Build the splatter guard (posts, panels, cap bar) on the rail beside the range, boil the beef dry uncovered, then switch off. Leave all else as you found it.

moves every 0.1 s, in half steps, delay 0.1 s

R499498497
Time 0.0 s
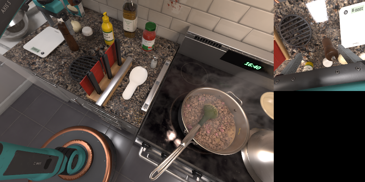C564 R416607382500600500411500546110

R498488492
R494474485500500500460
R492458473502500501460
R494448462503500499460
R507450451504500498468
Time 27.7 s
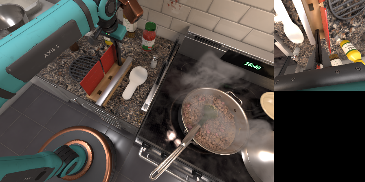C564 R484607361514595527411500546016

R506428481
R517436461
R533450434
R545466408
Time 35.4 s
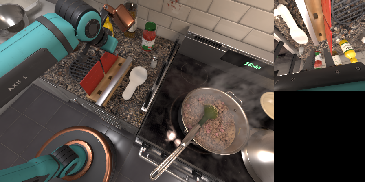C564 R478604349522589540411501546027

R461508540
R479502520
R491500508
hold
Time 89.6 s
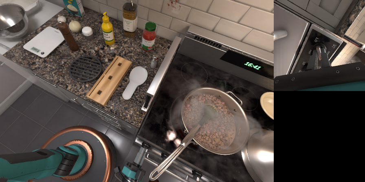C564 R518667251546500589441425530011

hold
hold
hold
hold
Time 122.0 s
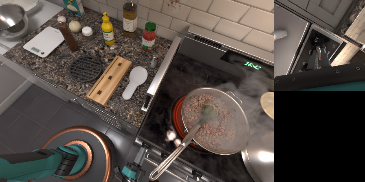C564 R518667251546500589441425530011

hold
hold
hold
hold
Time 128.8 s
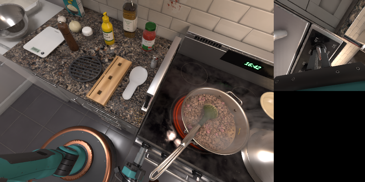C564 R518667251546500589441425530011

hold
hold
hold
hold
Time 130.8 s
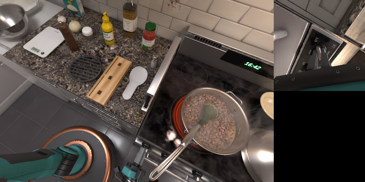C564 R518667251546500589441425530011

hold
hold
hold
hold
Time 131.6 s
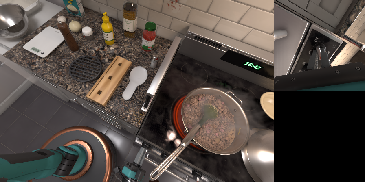C564 R518667251546500589441425530011

hold
hold
hold
hold
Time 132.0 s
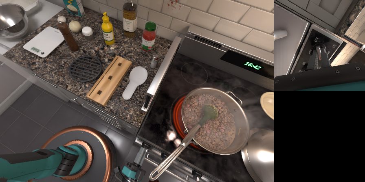C564 R518667251546500589441425530011

hold
hold
hold
hold
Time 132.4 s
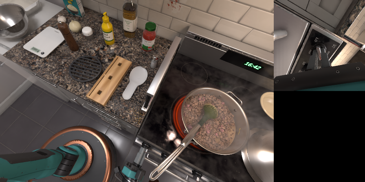C564 R518667251546500589441425530011

hold
hold
hold
hold
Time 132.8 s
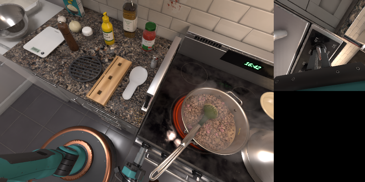C564 R518667251546500589441425530011

hold
hold
hold
hold
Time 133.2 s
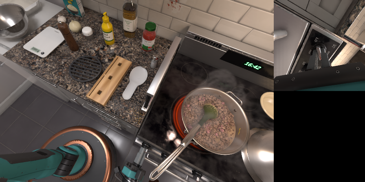C564 R518667251546500589441425530011

hold
hold
hold
hold
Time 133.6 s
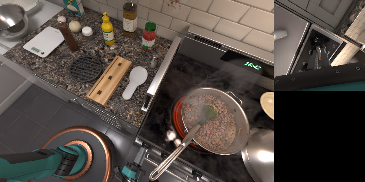C564 R518667251546500589441425530011

hold
hold
hold
hold
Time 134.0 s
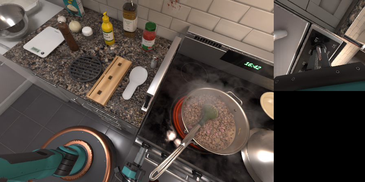C564 R518667251546500589441425530011

hold
hold
hold
hold
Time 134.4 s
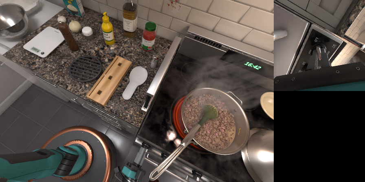C564 R518667251546500589441425530011

hold
hold
hold
hold
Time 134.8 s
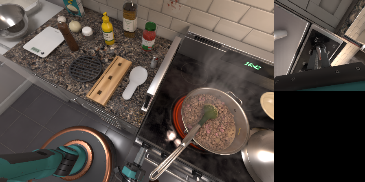C564 R518667251546500589441425530011

hold
hold
hold
hold
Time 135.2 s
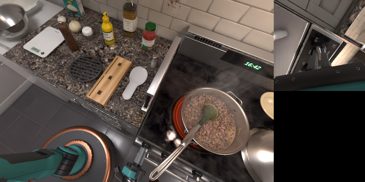C564 R518667251546500589441425530011

hold
hold
hold
hold
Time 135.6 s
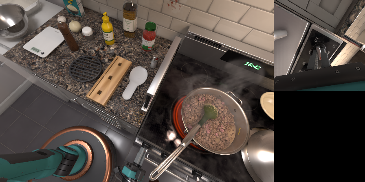C564 R518667251546500589441425530011

hold
hold
hold
hold
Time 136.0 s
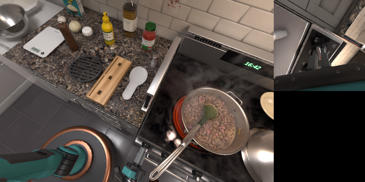C564 R518667251546500589441425530011

hold
hold
hold
hold
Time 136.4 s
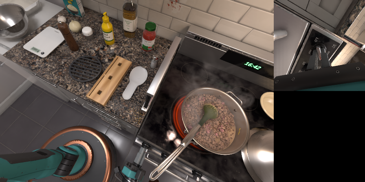C564 R518667251546500589441425530011

hold
hold
hold
hold
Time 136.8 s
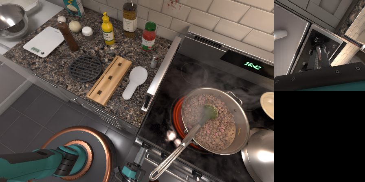C564 R518667251546500589441425530011

hold
hold
hold
hold
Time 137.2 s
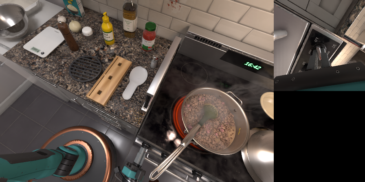C564 R518667251546500589441425530011

hold
hold
hold
hold
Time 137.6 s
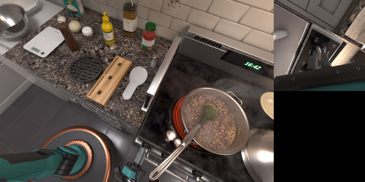C564 R518667251546500589441425530011

hold
hold
hold
hold
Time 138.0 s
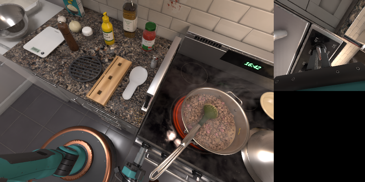C564 R518667251546500589441425530011

hold
hold
hold
hold
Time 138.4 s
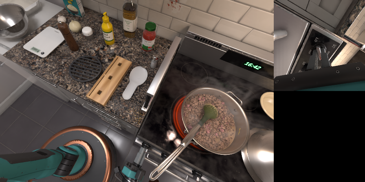C564 R518667251546500589441425530011

hold
hold
hold
hold
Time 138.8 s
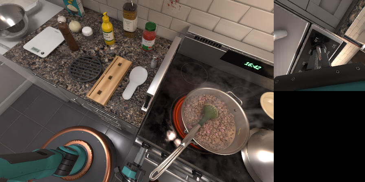C564 R518667251546500589441425530011

hold
hold
hold
hold
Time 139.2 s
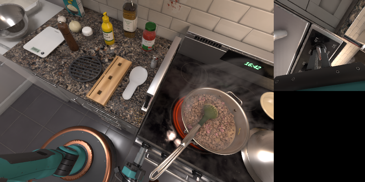C564 R518667251546500589441425530011

hold
hold
hold
hold
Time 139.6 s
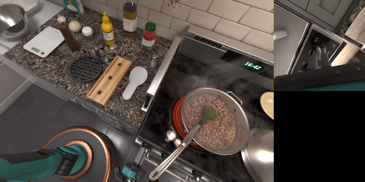C564 R518667251546500589441425530011

hold
hold
hold
hold
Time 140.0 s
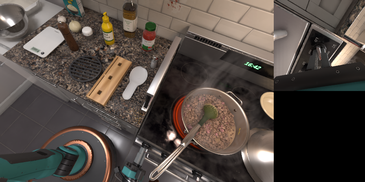C564 R518667251546500589441425530011

hold
hold
hold
hold
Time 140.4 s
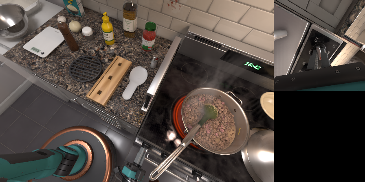C564 R518667251546500589441425530011

hold
hold
hold
hold
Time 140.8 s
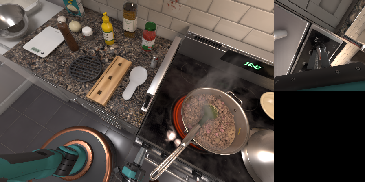C564 R518667251546500589441425530011

hold
hold
hold
hold
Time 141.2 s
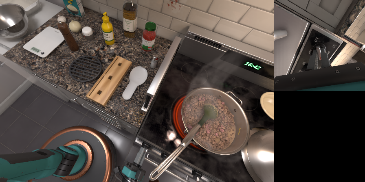C564 R518667251546500589441425530011

hold
hold
hold
hold
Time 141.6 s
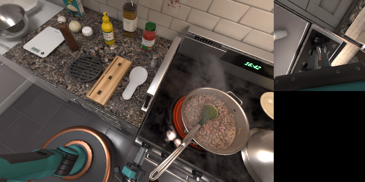C564 R518667251546500589441425530011

hold
hold
hold
hold
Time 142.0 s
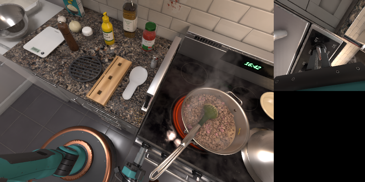C564 R518667251546500589441425530011

hold
hold
hold
hold
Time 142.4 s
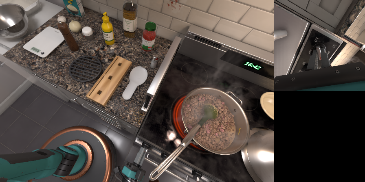C564 R518667251546500589441425530011

hold
hold
hold
hold
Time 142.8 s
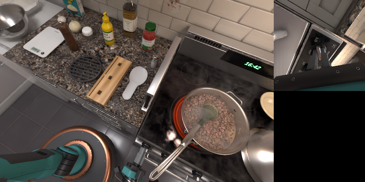C564 R518667251546500589441425530011

hold
hold
hold
hold
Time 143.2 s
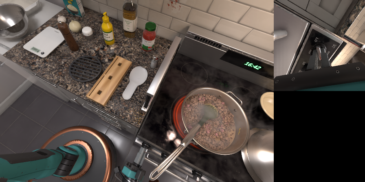C564 R518667251546500589441425530011

hold
hold
hold
hold
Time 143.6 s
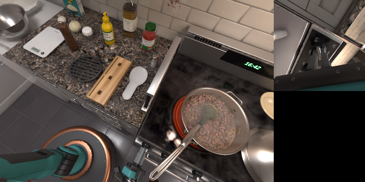C564 R518667251546500589441425530011

hold
hold
hold
hold
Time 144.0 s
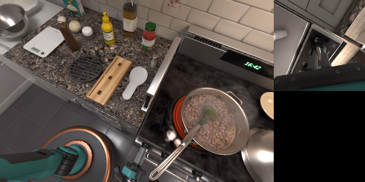C564 R518667251546500589441425530011

hold
hold
hold
hold
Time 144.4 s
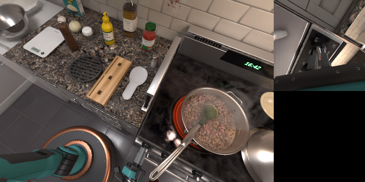C564 R518667251546500589441425530011

hold
hold
hold
hold
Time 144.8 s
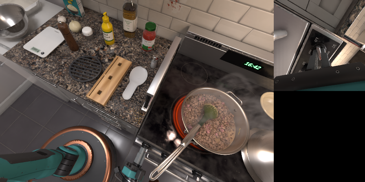C564 R518667251546500589441425530011

hold
hold
hold
hold
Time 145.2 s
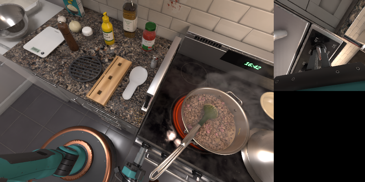C564 R518667251546500589441425530011

hold
hold
hold
hold
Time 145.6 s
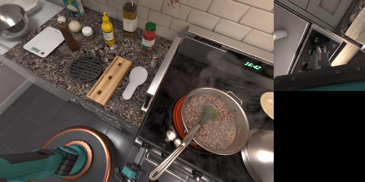C564 R518667251546500589441425530011

hold
hold
hold
hold
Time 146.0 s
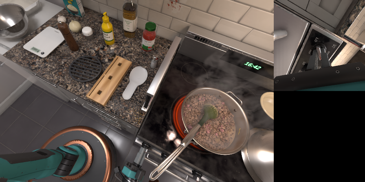C564 R518667251546500589441425530011

hold
hold
hold
hold
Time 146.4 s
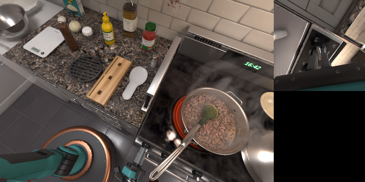C564 R518667251546500589441425530011

hold
hold
hold
hold
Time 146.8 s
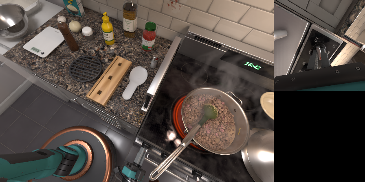C564 R518667251546500589441425530011

hold
hold
hold
hold
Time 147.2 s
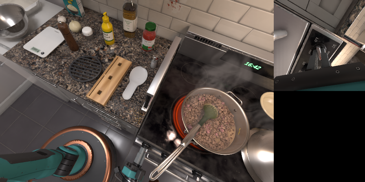C564 R518667251546500589441425530011

hold
hold
hold
hold
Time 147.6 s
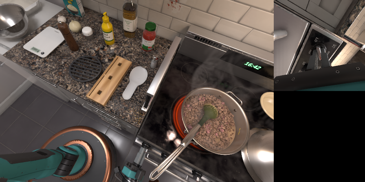C564 R518667251546500589441425530011

hold
hold
hold
hold
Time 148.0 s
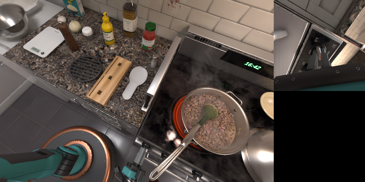C564 R518667251546500589441425530011

hold
hold
hold
hold
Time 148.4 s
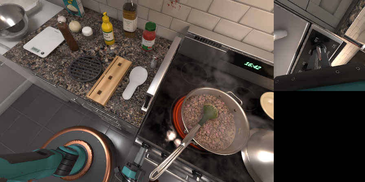C564 R518667251546500589441425530011

hold
hold
hold
hold
